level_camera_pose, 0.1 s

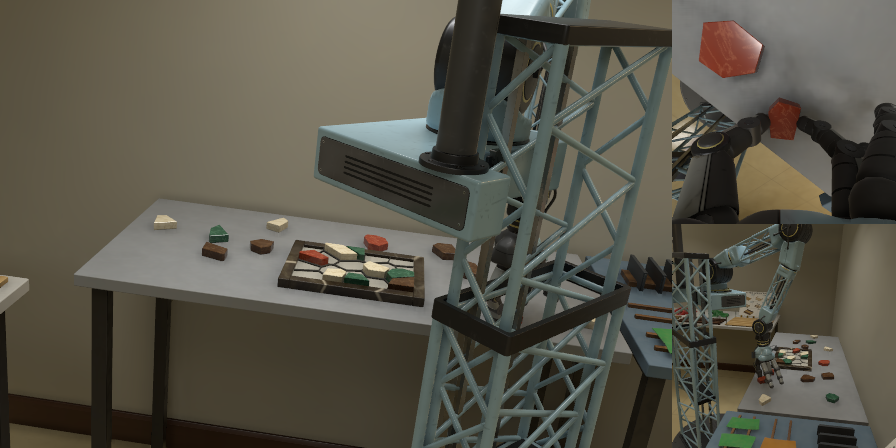R 430 649 1453, 3 100 3, 77 -4 64, 35, tips 0 -31 176, 30 118 162, 0 27 178, -30 117 164. Base. Camera 681, 3 33 94, 99 -11 0
R608662613503600503577496564035t500500500i500500500m500500500r500500500 B500500500

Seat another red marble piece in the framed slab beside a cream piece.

R608658613503600503577496564020t500509498i500492506m500488497r500493505
